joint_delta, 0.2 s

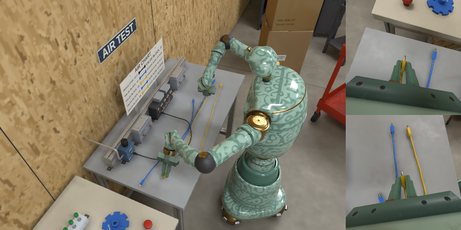R joints 113 26 -126 112 120 -106 25, 427 -225 58, 1 -50 -87, -100 -2 0, 13. L joints 103 62 -115 104 97 -110 -11, 469 460 57, 4 54 -84, 100 -7 0, 13. Torso joints 307. Base. Camera 75 1181 1358, 28 -63 -72, -93 -35 -6

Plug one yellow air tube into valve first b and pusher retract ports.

R547513523514528468438487 L563479495541547461487487 T501
